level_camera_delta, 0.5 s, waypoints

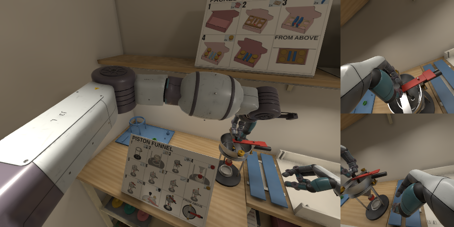R 492 521 330, -68 65 34, 46 0 89, 10, tips 21 37 153, 23 80 154, 8 54 93. L 320 408 478, 0 100 1, -15 1 -99, 17, tips 22 -39 153, 30 -77 154, 6 -76 154. Base. Camera 696, 0 52 85, 100 0 0

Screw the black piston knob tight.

R501500501500500500501t500500500i500500500m500500500 L498505500499572499485t502480494i500513496m500506498 B500500500
